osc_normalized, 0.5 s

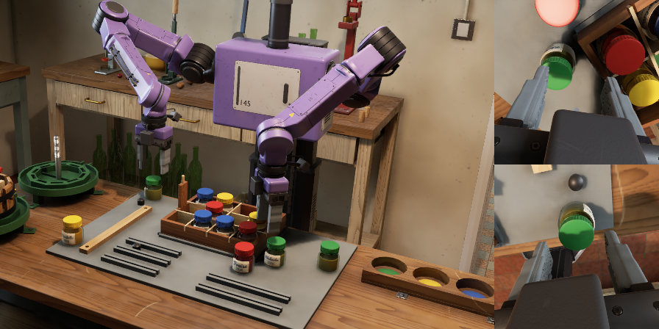R 337 -246 109, 0 0 -100, -4 -100 0, 60. L 516 168 114, 0 0 -100, -74 -68 0, 60. Base. Camera 1813 606 789, -87 -34 -36, -38 92 6

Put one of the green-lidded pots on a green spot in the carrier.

[0.000, 0.000, 0.000, 0.000, 0.000, 0.000, -0.27, 0.021, 0.066, -0.014, 0.000, 0.000, 0.000, -0.27, 0.000, 0.000, 0.000]
